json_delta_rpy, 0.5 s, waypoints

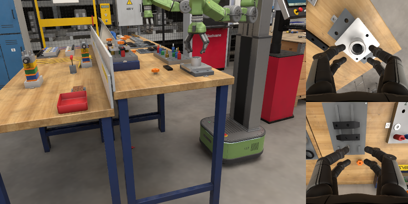R 610 -346 1058, 0 1 -100, 0 100 1, 36, tips 19 -26 146, 18 26 147, -18 26 146, -18 -25 146. L 538 389 997, 0 0 -100, -69 72 0, 56, tips 18 36 146, 18 -36 146, -18 -36 146, -18 36 146. Base. Camera 1121 1596 1225, -24 -90 -37, -96 27 -4

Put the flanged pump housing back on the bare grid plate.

{"right": {"position": {"x": -81.4, "y": -67.4, "z": 11.9}, "rotation": {"roll": -0.2, "pitch": 0.1, "yaw": 0.0}, "thumb": {"thumb_x": 0.0, "thumb_y": -0.1, "thumb_z": 0.0}, "index": {"index_x": 0.0, "index_y": 0.6, "index_z": -0.1}, "middle": {"middle_x": 0.0, "middle_y": 0.1, "middle_z": -0.1}, "ring": {"ring_x": 0.0, "ring_y": -0.1, "ring_z": -0.1}}, "left": {"position": {"x": -0.3, "y": 0.0, "z": 0.2}, "thumb": {"thumb_x": 0.0, "thumb_y": 0.2, "thumb_z": 0.0}, "index": {"index_x": 0.0, "index_y": -0.4, "index_z": 0.0}, "middle": {"middle_x": 0.0, "middle_y": -0.4, "middle_z": 0.0}, "ring": {"ring_x": 0.0, "ring_y": 0.3, "ring_z": 0.0}}}
